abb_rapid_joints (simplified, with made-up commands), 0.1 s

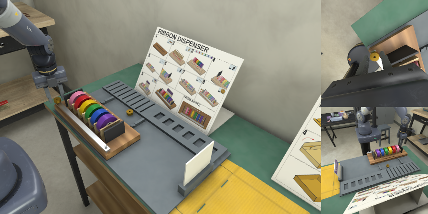R joints -43 42 96 0 42 -33, 373 290 70, 0 0 -100, 97 -25 0, 35. Torso joints 539. Base. Camera 121 -549 637, 55 56 -61, 72 -70 1
MoveAbsJ [-42.8,42.2,95.9,0.1,41.6,-33.1], v10, fine, tool0;
g_MoveTo 35.3;
Set_torso [539.0];
Set_base [0.0,0.0,0.0];

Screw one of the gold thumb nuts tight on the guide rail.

MoveAbsJ [-43.0,42.2,95.8,-0.5,41.8,-61.9], v30, fine, tool0;
Set_base [-0.2,0.0,0.0];
